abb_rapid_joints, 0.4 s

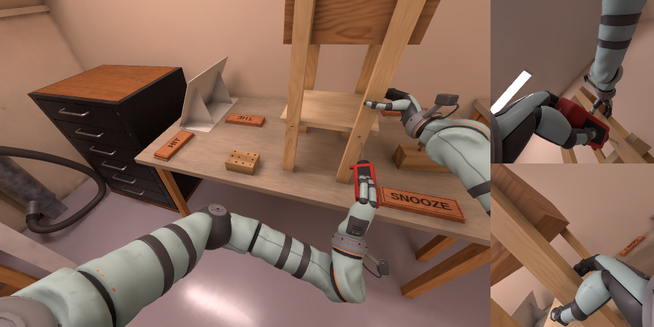R joints 68 38 -31 73 63 -19 94, 756 -92 1045, 34 94 0, 94 -34 0, 61, tips 12 3 104, 18 76 105, 3 76 105. L joints 72 10 -87 83 -25 -123 143, 544 -91 931, 100 -2 0, 0 1 -100, 33, tips 28 -15 104, 15 -63 106, 3 -59 104. Torso joints 169. Base. Head 21 31. Camera 196 31 1288, 66 31 -68, 35 -93 -8
T_ROB_R: MoveAbsJ [68.0,38.4,-31.4,73.2,62.7,-19.0,94.2], vmax, fine, tool0;
T_ROB_R: g_MoveTo 60.6;
T_ROB_R: Set_thumb [12.1,2.7,104.0];
T_ROB_R: Set_index [18.0,76.0,104.9];
T_ROB_R: Set_middle [3.5,75.8,104.9];
T_ROB_L: MoveAbsJ [72.3,10.3,-86.7,82.8,-24.8,-123.1,143.2], vmax, fine, tool0;
T_ROB_L: g_MoveTo 33.0;
T_ROB_L: Set_thumb [28.0,-15.2,104.1];
T_ROB_L: Set_index [15.5,-62.9,105.6];
T_ROB_L: Set_middle [2.6,-58.7,104.3];
Set_torso [168.7];
Set_base [0.0,0.0,0.0];
Set_head [21.2,31.0];

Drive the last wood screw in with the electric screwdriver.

T_ROB_R: MoveAbsJ [67.4,39.3,-31.5,73.9,63.4,-18.7,93.9], vmax, fine, tool0;
T_ROB_R: g_MoveTo 61.1;
T_ROB_R: Set_thumb [12.6,2.2,103.9];
T_ROB_R: Set_middle [3.5,75.9,104.9];
T_ROB_L: MoveAbsJ [70.9,15.2,-83.6,95.1,-19.2,-122.3,136.3], vmax, fine, tool0;
T_ROB_L: g_MoveTo 18.1;
T_ROB_L: Set_thumb [24.0,-35.3,99.7];
T_ROB_L: Set_index [16.2,-50.7,103.3];
T_ROB_L: Set_middle [3.4,-54.6,103.0];
Set_base [0.2,0.0,0.0];
